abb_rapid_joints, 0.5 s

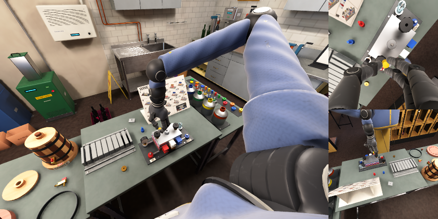R joints 114 49 -119 135 -71 4 -38, 546 -245 207, 0 1 -100, -86 -50 0, 5, tips 0 -12 176, 15 18 178, -15 13 177. Torso joints 790. Base. Camera 129 -48 772, 65 -36 -67, -49 -87 0
MoveAbsJ [114.0,49.0,-119.1,134.8,-71.4,3.7,-37.7], vmax, fine, tool0;
g_MoveTo 5.4;
Set_thumb [0.0,-12.4,176.2];
Set_index [15.2,17.7,178.2];
Set_middle [-15.2,13.3,177.2];
Set_torso [789.8];
Set_base [0.0,0.0,0.0];

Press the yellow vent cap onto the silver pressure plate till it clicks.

MoveAbsJ [114.2,54.7,-121.9,133.3,-72.3,2.0,-45.0], vmax, fine, tool0;
g_MoveTo 0.0;
Set_thumb [0.0,-2.7,172.1];
Set_index [15.2,7.1,174.5];
Set_middle [-15.2,8.1,175.2];
Set_torso [788.9];
Set_base [-0.1,0.0,0.0];
